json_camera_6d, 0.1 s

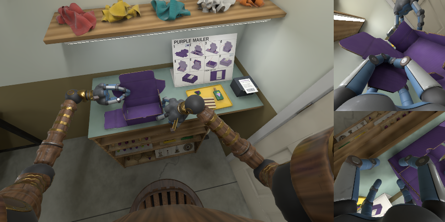R 2 16 862, -40 15 91, -41 -91 -3, 78, tips 0 -49 179, 50 0 179, -1 49 179, -50 0 179. L -228 -106 853, 98 -10 17, 17 87 -47, 0, tips 0 6 177, 12 4 180, 7 -11 178, -5 -9 174. Base. Head -7 57. Camera 1644, 0 -54 -84
{"right": {"position": [0.002, 0.016, 0.862], "rotation": [-0.824, 0.379, -0.422, -0.406, -0.913, -0.026], "gripper": 0.078, "thumb": [0.000, -0.049, 0.179], "index": [0.050, 0.000, 0.179], "middle": [-0.001, 0.049, 0.179], "ring": [-0.050, 0.000, 0.179]}, "left": {"position": [-0.228, -0.106, 0.853], "rotation": [0.097, -0.489, -0.867, 0.172, 0.866, -0.469], "gripper": 0.000, "thumb": [0.000, 0.006, 0.177], "index": [0.012, 0.004, 0.180], "middle": [0.007, -0.011, 0.178], "ring": [-0.005, -0.009, 0.174]}, "base": [0.000, 0.000, 0.000], "head": [-0.128, 0.998]}

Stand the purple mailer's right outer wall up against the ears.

{"right": {"position": [0.001, 0.015, 0.864], "rotation": [-0.824, 0.381, -0.419, -0.409, -0.912, -0.025], "gripper": 0.085, "thumb": [0.000, -0.049, 0.179], "index": [0.049, 0.003, 0.179], "middle": [0.005, 0.056, 0.181], "ring": [-0.050, 0.000, 0.179]}, "left": {"position": [-0.224, -0.100, 0.856], "rotation": [0.096, -0.504, -0.859, 0.164, 0.859, -0.485], "gripper": 0.000, "thumb": [0.000, -0.020, 0.158], "index": [-0.030, -0.001, 0.144], "middle": [0.000, 0.028, 0.146], "ring": [0.023, 0.000, 0.149]}, "base": [0.000, 0.000, 0.000], "head": [-0.127, 0.998]}
